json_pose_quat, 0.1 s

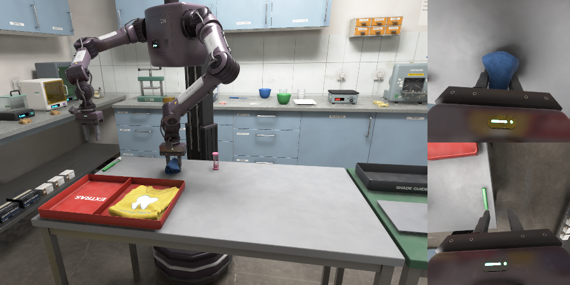R 469 -132 152, 0 0 -100, 51 -86 0, 40. L 266 190 13, 0 0 -100, 58 -81 0, 37. Base. Camera 975 1063 509, -71 -63 -32, -66 75 -2
{"right": {"position": [0.469, -0.132, 0.152], "rotation": [0.000, -0.964, -0.265, 0.001], "gripper": 0.040}, "left": {"position": [0.266, 0.190, 0.013], "rotation": [0.001, 0.952, 0.306, -0.001], "gripper": 0.037}, "base": [0.000, 0.000, 0.000]}

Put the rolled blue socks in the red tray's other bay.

{"left": {"position": [0.266, 0.190, 0.014], "gripper": 0.035}}
